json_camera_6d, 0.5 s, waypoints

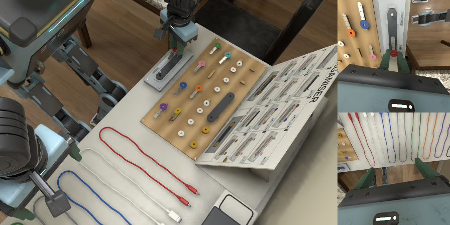R -201 122 541, -2 46 89, -53 75 -39, 110. L 25 -196 952, -3 46 89, -62 -70 35, 20. Base. Camera 813, 2 -46 -89
{"right": {"position": [-0.201, 0.122, 0.541], "rotation": [0.845, 0.482, -0.230, -0.534, 0.748, -0.394], "gripper": 0.110}, "left": {"position": [0.025, -0.196, 0.952], "rotation": [-0.782, 0.542, -0.308, -0.623, -0.702, 0.346], "gripper": 0.020}, "base": [0.000, 0.000, 0.000]}

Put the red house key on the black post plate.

{"right": {"position": [-0.201, 0.123, 0.541], "rotation": [0.845, 0.482, -0.230, -0.534, 0.748, -0.394], "gripper": 0.110}, "left": {"position": [0.031, -0.196, 0.961], "rotation": [-0.810, 0.510, -0.290, -0.586, -0.725, 0.362], "gripper": 0.014}, "base": [0.000, 0.000, 0.000]}
